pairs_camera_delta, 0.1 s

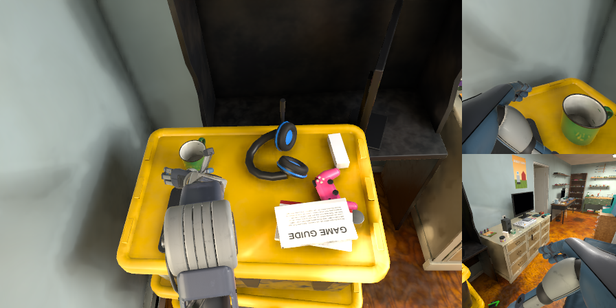R 287 519 272, 1 -22 98, 98 -18 -5, 81, tips 13 -10 103, 18 89 104, 3 90 105, -11 90 102. L -123 47 1019, 18 -16 97, 98 -2 -18, 81, tips 12 29 92, 18 -107 92, 3 -107 93, -11 -108 90. Camera 1963, -12 -60 -79

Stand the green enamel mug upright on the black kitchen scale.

R: position x=+0 y=+0 z=+0 rotation rx=+0.0 ry=+0.1 rz=+0.0 | L: position x=-7 y=-9 z=+16 rotation rx=+5.3 ry=-3.9 rz=-2.3 thumb thumb_x=+0 thumb_y=+1 thumb_z=+0 index index_x=+0 index_y=+0 index_z=+0 middle middle_x=+0 middle_y=+0 middle_z=+0 ring ring_x=+0 ring_y=+0 ring_z=+0
